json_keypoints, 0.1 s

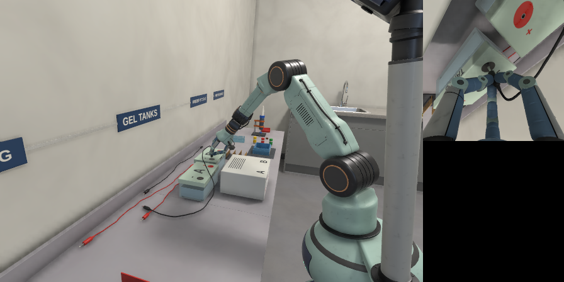R 500 -377 131, 56 -1 -83, 81 23 54, 6, tips 0 -8 143, 11 4 144, -12 4 143. Base. Camera 163 737 542, 28 -91 -29, -95 -31 3
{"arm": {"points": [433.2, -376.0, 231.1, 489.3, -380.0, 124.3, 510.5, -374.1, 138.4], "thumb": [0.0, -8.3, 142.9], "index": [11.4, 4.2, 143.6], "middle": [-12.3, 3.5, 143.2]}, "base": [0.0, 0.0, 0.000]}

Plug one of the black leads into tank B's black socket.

{"arm": {"points": [432.3, -375.6, 229.0, 491.0, -379.0, 123.9, 507.2, -374.5, 134.7], "thumb": [0.0, -2.6, 139.8], "index": [-12.4, -2.5, 127.9], "middle": [9.6, -3.0, 129.4]}, "base": [0.0, -0.1, 0.000]}
